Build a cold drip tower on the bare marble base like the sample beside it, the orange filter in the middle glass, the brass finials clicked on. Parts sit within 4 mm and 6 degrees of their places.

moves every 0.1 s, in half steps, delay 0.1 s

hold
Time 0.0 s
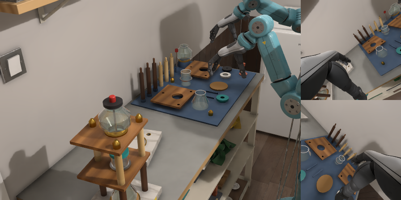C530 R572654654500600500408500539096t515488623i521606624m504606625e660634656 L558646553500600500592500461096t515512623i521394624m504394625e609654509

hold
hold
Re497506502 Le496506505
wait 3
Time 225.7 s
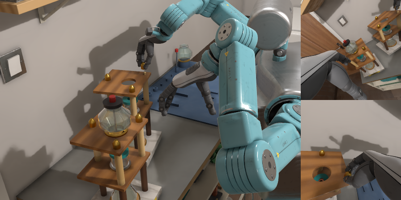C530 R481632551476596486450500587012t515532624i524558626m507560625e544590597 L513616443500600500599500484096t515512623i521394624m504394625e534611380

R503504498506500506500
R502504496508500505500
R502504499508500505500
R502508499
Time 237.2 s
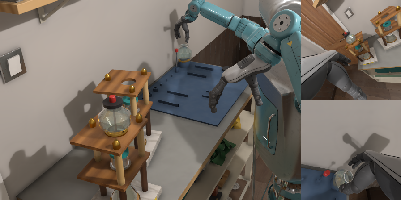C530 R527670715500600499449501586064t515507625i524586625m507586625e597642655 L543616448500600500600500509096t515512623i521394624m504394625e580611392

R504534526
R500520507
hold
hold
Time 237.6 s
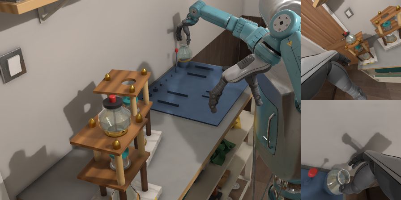C530 R529676723500600500449500586064t515507625i524586625m507586625e595641655 L543616448500600500600500509096t515512623i521394624m504394625e580611392

hold
hold
R500516500t500504500i500497500m500497500
R501532502t500506500i500495500m500495500
R503536501
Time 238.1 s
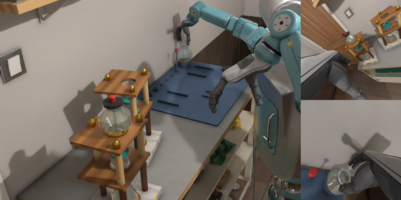C530 R529677723500600500449500586063t515508625i524585625m507586625e596641655 L543616448500600500600500509096t515512623i521394624m504394625e580610392

R502528499t500505500i500495500m500495500
R500516500t500504500i500495500m500495500
Rt500504500i500495500m500495500
Rt500504500i500495500m500495500
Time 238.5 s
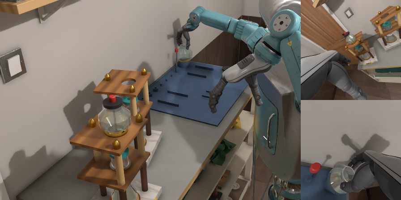C530 R529684723500600500449500586050t515514625i524579625m506579625e597642655 L543616448500600500600500509096t515512623i521394624m504394625e580610392

Rt500504500i500495500m500495500
Rt500499500i500495500m500495500
Rt500504500i500498500m500499500
Rt501514498i499495499m500495499
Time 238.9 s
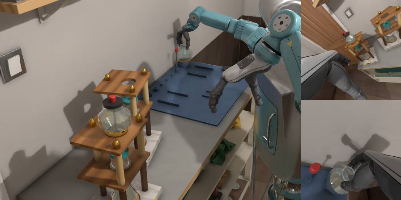C530 R529684723500600500449500586043t515515625i524574626m506574625e596642655 L543616448500600500600500509096t515512623i521394624m504394625e580610392

Rt501524495i499491498m500492497
R500496500t502525494i499490498m500490497
R500482500t502525494i499487497m499487496
R500464500t502521496i499488498m499488497
R499450498t501517496i499490498m499490497
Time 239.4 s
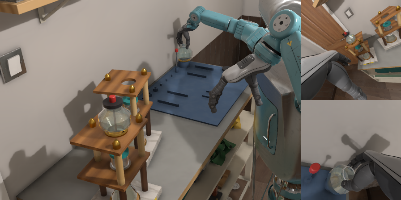C530 R529682723500600500449500586040t515519624i524574626m507575625e596642655 L543616448500600500600500509096t515512623i521394624m504394625e580611392

R499442498t501518496
R498428497t502521495i498489498m500489497
R498416489500498500500t502524495i498488498m500488497
R498408473500494500500t502525494i498488497
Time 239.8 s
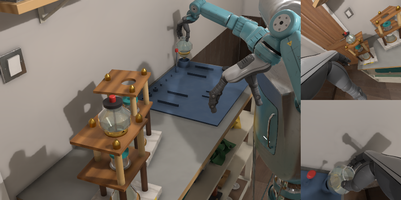C530 R529670723500600500449500586040t515518624i524573625m506574625e595639655 L543616448500600500600500509096t515512623i521394624m504394625e580610392

R494406455500490500500m500488496e493490500
R490420433500484500500e499504498
R488438414501478502500e511514498
R487460401501476502500e522516498
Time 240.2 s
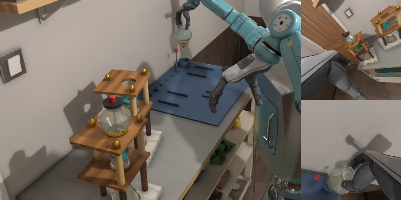C530 R528651714499600500443499582040t515518624i524573625m506574625e594637656 L543616448500600500600500509096t515512623i521394624m504394625e580610392

R487478393501474502500
R485494390500472500500
R485504390498472501500
R484508388499472503500
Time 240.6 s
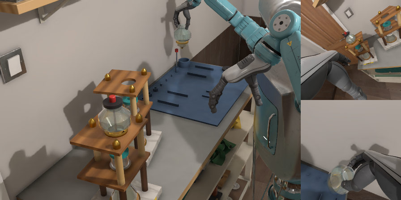C530 R525646692498600502429497570040t515518624i524573625m506574625e599641655 L543616448500600500600500509096t515512623i521394624m504394625e580611392

R486506387499474503500
R486500387499474503500e501514497
R485494390497474502500
R483484391497476502500
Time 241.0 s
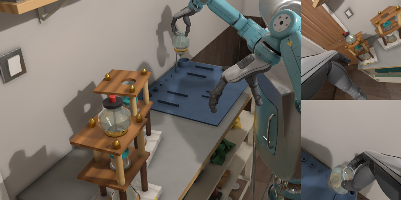C530 R522646668496600503417495555040t515518624i524573625m506574625e602644654 L543616448500600500600500509096t515512623i521394624m504394625e580611392

R485476390497476502500
R486470392497478502500
R486464396497480502500
R486456399495482503500
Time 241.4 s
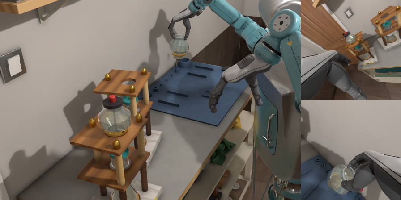C530 R518641643493600501408494539040t515518624i524573625m506574625e596638656 L543616448500600500600500509096t515512623i521394624m504394625e580611392

R487450401495482503500
R489444404495484503500
R489440408495484503500
R489436411495486503500
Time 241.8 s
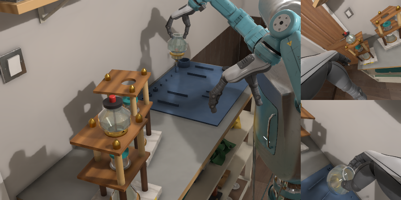C530 R516630622491600497404492527040t515518624i524573625m506574625e585626655 L543616448500600500600500509096t515512623i521394624m504394625e580611392

R488432414495488503500
R486430415495490503500
R483432414495490503500e449426470
R481436414
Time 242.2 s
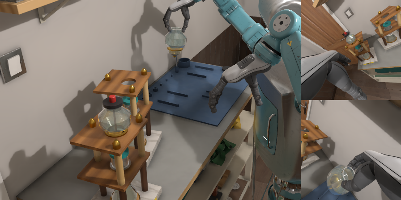C530 R513617605490599493402491520040t515518624i524573625m506574625e576615652 L543616448500600500600500509096t515512623i521394624m504394625e580611392

R475440412497496502500
R469446409496500500500
R461450409497504499500
R455456410499508498500e450430425
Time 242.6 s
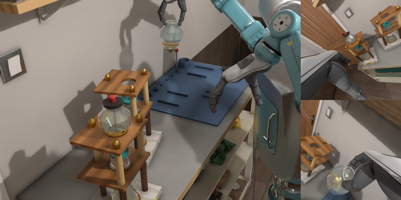C530 R507603584490599490402492518040t515518624i524573625m506574625e561595638 L543616448500600500600500509096t515512623i521394624m504394625e580610392

R450464409499512498500e457430416
R442474411501518497500e456438407
R432484415502522496500e451448396
R425498419503528493500e450462386
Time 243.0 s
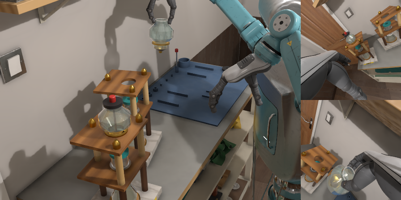C530 R495596565492599492404494528040t515518624i524573625m506574625e550582617 L543616448500600500600500509096t515512623i521394624m504394625e580610392

R420508422503532493500e451476376
R417514424506534494500e453490365
R419520427506534494500e457502355
R427526434505530492500
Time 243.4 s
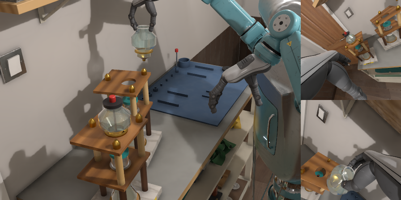C530 R480598550496600496412498547040t515518624i524573625m506574625e542578596 L543616448500600500600500509096t515512623i521394624m504394625e580611392

R436532445504526495500
R456536461503518498500
R476536479502510499500
R490522495500504500500
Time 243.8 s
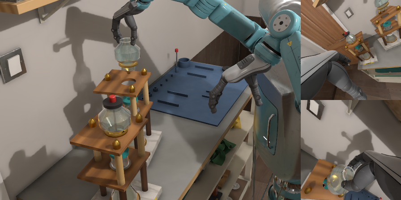C530 R467605537500600500423500563040t515518624i524573625m506574625e536585568 L543616447500600500600500509096t515512623i521394624m504394625e580611392

hold
R500500500
hold
hold
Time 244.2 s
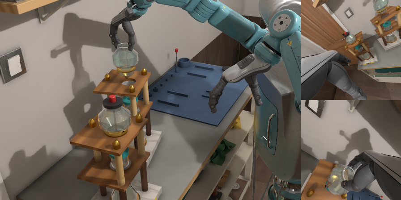C530 R466607537500600500423500564040t515518624i524573625m506574625e535586568 L543616448500600500600500509096t515512623i521394624m504394625e580611392

R501504502502500499500
R503510501505500497500
R503518501
R502520499
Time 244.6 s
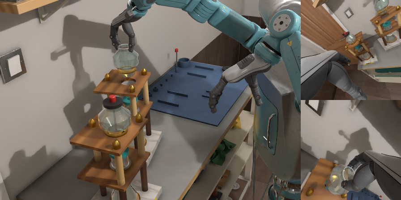C530 R466609537501600502423500564040t515518624i524573625m506574625e535586568 L543616448500600500600500509096t515512623i521394624m504394625e580611392

R501522502
R501520502
R500520500
R499522498t503525494
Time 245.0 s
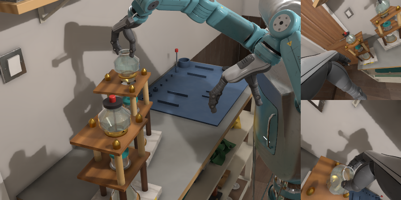C530 R466615537501600502423500564040t515518624i524573625m506574625e533588571 L543616448500600500600500509096t515512623i521394624m504394625e580611392

R500522500
R500520500502500499500
R500518500
R502514499e501498506
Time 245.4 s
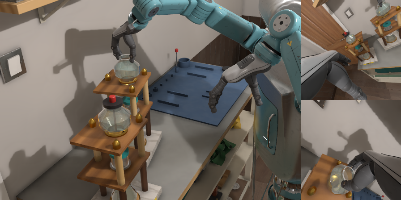C530 R466619537502600503423500564040t516518624i524573625m506574625e532589573 L543616448500600500600500509096t515512623i521394624m504394625e580611392

hold
R501500502
hold
hold
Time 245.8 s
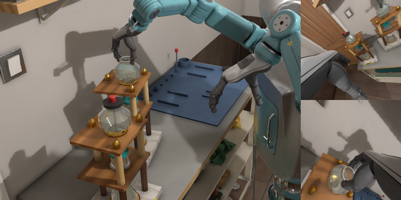C530 R466620537502600503423499564040t516518624i524573625m506574625e532589574 L543616448500600500600500509096t515512623i521394624m504394625e580610392

R500502500t502522495i499490498m500489497
Rt501509499i500496500m500495499
Rt500499500i500501500m500501500
Rt500499500
Rt500499500i500502500m500502500
Rt500498500i500502500m500502500
Rt500496500i500505500m500505500
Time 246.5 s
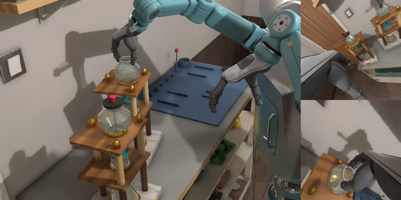C530 R467620537502600503423500564045t516516625i524575625m506576625e532589574 L543616448500600500600500509096t515512623i521394624m504394625e580610392

Rt500494500i500507500m500507500
Rt500496500m500505500
hold
R500498500t499500500
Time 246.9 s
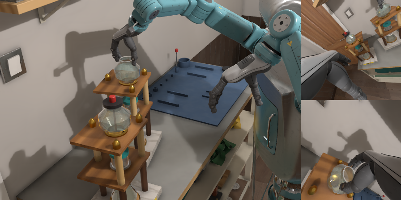C530 R466620537502600503423500564056t516511625i524582626m506582625e532589574 L543616448500600500600500509096t515512623i521394624m504394625e580610392

R500484500
R501466502t500499500i500501500m500502500
R518466522500496500500t500494500i500507500m500507500
R537480550500490500500m500507500
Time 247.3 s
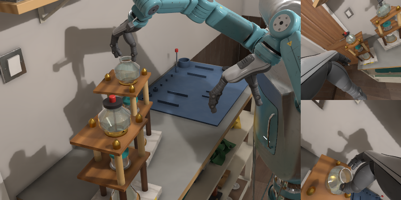C530 R468615539502600503423500563060t515509625i524584626m506584625e534587575 L543616447500600500600500509096t515512623i521394624m504394625e580610392

R552504574498488501500
R558528582498486501500e523494631
R560542580500484500500t500499500
R560546580501484497500
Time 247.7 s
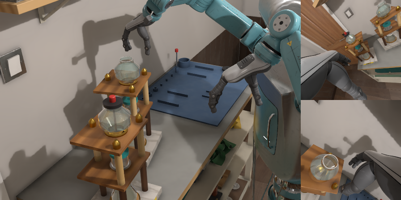C530 R478618553500600502417499556069t515505625i524589626m506589625e537585595 L543616448500600500600500509096t515512623i521394624m504394625e580611392

R560544580501486497500
R560544580499486498500
R559544579499484498500
R558542582501484497500e560540595
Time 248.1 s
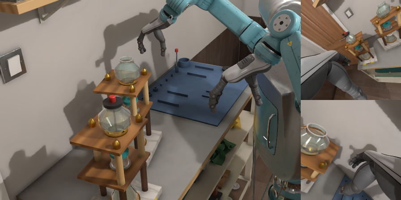C530 R492629572500600502411499545069t515504625i524589626m506589625e547593625 L543616448500600500600500509096t515512623i521394624m504394625e580611392

R558542582501486497500
R560544580499486498500
R560544580500486500500
R558544582502486499500
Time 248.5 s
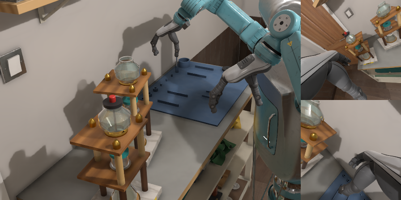C530 R505638590500600501406499535069t515504625i524589626m506589625e562606644 L543616448500600500600500509096t515512623i521394624m504394625e580611392

R558544582501486497500
R558542582499484498500
R558542582499484498500
R558544582500486500500
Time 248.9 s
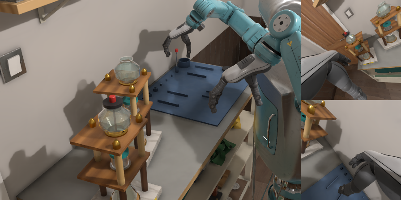C530 R518647607500600501403500524069t515504625i524589626m506589625e583627655 L543616448500600500600500509096t515512623i521394624m504394625e580611392

R560544580502486499500e607608503
R560544580501486497500e602608487
R558544582499486498500e600596472
R558544582500486500500e604576463
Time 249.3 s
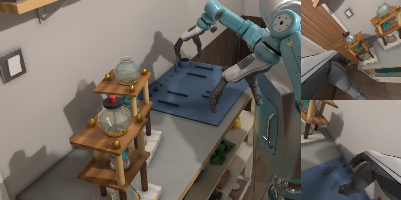C530 R529656622500600501401500515069t515504625i524589626m506589625e601644654 L543616448500600500600500509096t515512623i521394624m504394625e580611392

R560544580502484499500
R561544582502484499500
R558544582502486499500e563548453
R558544582502486499500e550540456
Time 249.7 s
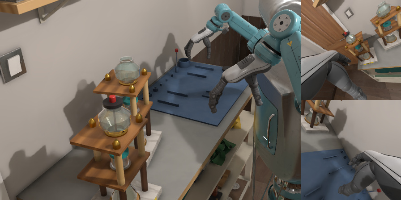C530 R543666642500600501400500503069t515504625i524589626m506589625e624662643 L543616448500600500600500509096t515512623i521394624m504394625e580611392

R558542582500484500500e540530462
R558542582500484500500e534518470
R560544580502484499500e524512478
R560544580502486499500e517506485
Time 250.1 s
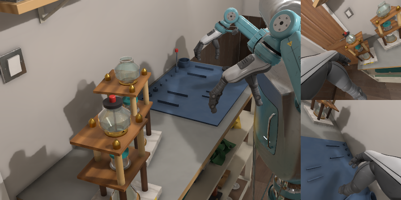C530 R555674657499600500400499492069t515504625i524589626m506589625e631666637 L543616448500600500600500509096t515512623i521394624m504394625e580611392

R558542582502486499500e509502492
R558542582502484499500e504492502
R558544582502484499500e498490508
R558544582502486499500e492486514
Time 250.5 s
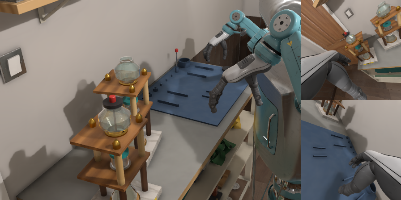C530 R567684675499600500402499481069t515504625i524589626m506589625e633666635 L543616448500600500600500509096t515512623i521394624m504394625e580611392

R558542582502486499500e487478522
R558542582502484499500e480472529
R554548575501486497500
R545552564502488499500
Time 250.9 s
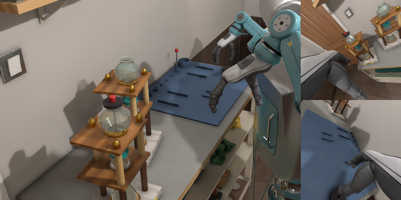C530 R580693692499600499404499471069t515504625i524589626m506589625e630662639 L543616448500600500600500509096t515512623i521394624m504394625e580611392

R530548542502492499500
R513540522
R502524508
hold
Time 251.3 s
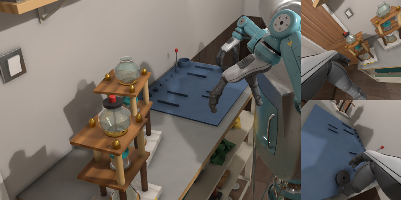C530 R586703700499600499406499466069t515504625i524589626m506589625e624659644 L543616448500600500600500509096t515512623i521394624m504394625e580611392

hold
R500500500
hold
R498498501502498499500
R498496504
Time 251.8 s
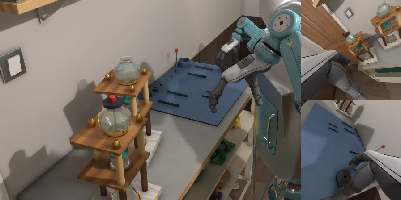C530 R586704700500600500406500466069t515504625i524589626m506589625e624659644 L543616448500600500600500509096t515512623i521394624m504394625e580611392

R498496504502498499500
hold
hold
R500516500i500499500m500498500
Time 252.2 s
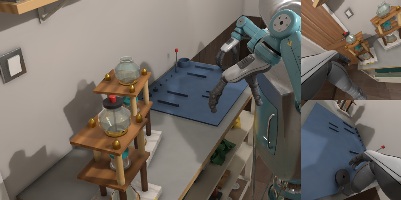C530 R585703700500600501406501465069t515504625i524589626m506589625e624658644 L543616448500600500600500509096t515512623i521394624m504394625e580611392

R501532502498500501500t500504500i500495500m500495500
R501536502
R500528500i500495500m500495500
Rt500504500i500495500m500495500
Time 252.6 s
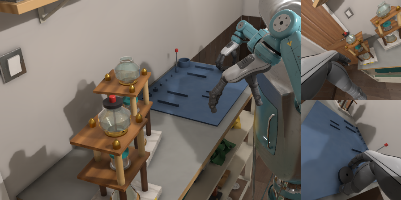C530 R585709700500600500406500465061t515508625i524584626m506584625e622660644 L543616448500600500600500509096t515512623i521394624m504394625e580611392

R502504499i500495500m500495500
R500500500t500503500i500495500m500495500
Rt500504500i500495500m500495500
Rt500504500i500495500m500495500
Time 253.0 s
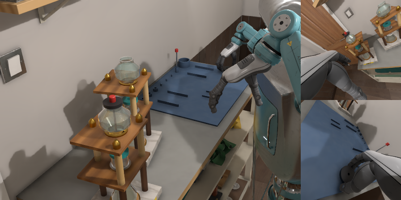C530 R586710700500600500406500465053t515511625i524579626m506579625e622660644 L543616448500600500600500509096t515512623i521394624m504394625e580611392

R500500500t500504500i500495500m500495500
Rt500501500i500499500m500499500
Rt500506499i499498499m500498499
R500498500t501512499i499496499m500496499
R500482500t501514498i499494499m500494498
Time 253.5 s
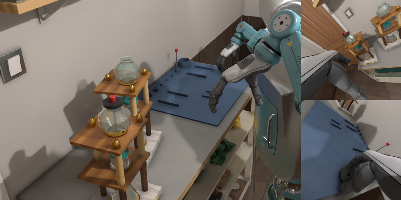C530 R586710700500600500406500465048t515513624i524576625m506576625e622660644 L543616448500600500600500509096t515512623i521394624m504394625e580611392

R499462498
R490440487500502500500t501514498i500492499m500492498
R479426473500504500500
R468422454500504500500
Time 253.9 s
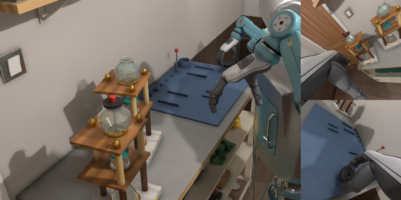C530 R584700699500600500406500466047t515514624i524575625m507576625e624659644 L543616448500600500600500509096t515512623i521394624m504394625e580611392

R458424441500506500500
R455426436498506501500
R454426435498506501500
R452428436498506501500e517484497
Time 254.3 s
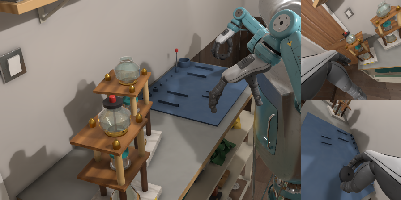C530 R574682685500600501404500471047t515514624i525575625m507575625e631660640 L543616448500600500600500509096t515512623i521394624m504394625e580611392

R452428436498506501500
R454428435498504501500
R451428434498504501500
R451426434498506501500
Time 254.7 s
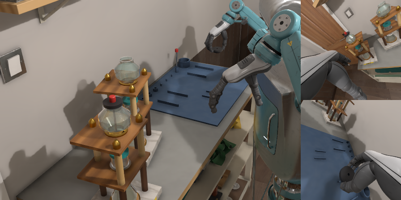C530 R564666670500600501403500474047t515514624i525575625m507575625e632655642 L543616448500600500600500509096t515512623i521394624m504394625e580610392

R452426436498506501500e476480522
R452428436498506501500e469474526
R452428436498506501500e461470528
R452428436499506498500
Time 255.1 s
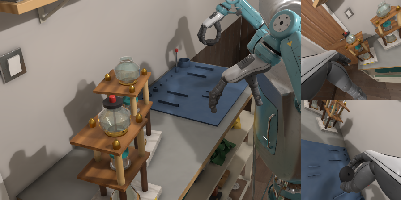C530 R555653658500600500402500478047t515514624i525575625m507575625e628651645 L543616448500600500600500509096t515512623i521394624m504394625e580611392

R451430434500506500500
R449436430498506501500
R447440427498508501500
R446444425498508501500e426456524
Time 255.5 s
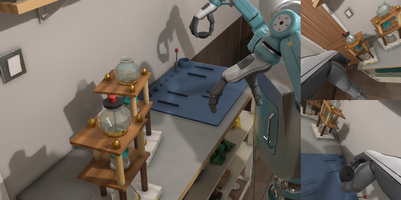C530 R544638644500600500401500483047t515514624i525575625m507575625e618642652 L543616448500600500600500509096t515512623i521394624m504394625e580610392

R445448424500506500500e415456518
R442450423500506500500
R441454421498508501500
R442460418498508501500
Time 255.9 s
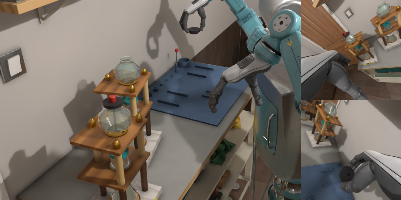C530 R530626625500600500401500489047t515514624i525575625m507575625e595629656 L543616448500600500600500509096t515512623i521394624m504394625e580610392

R440464417498508501500
R439468418500508500500
R438470416500508500500e405450471
R438474416498508501500e412448462
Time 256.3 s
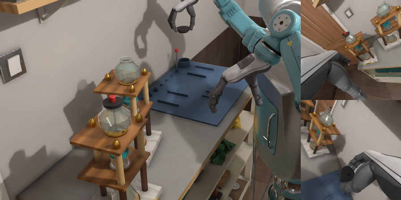C530 R519619609501600500400501494047t515514624i525575625m507575625e578621653 L543616448500600500600500509096t515512623i521394624m504394625e580610392

R438474416499508503500
R437478414501508502500
R436482413500508500500
R436486413498508501500
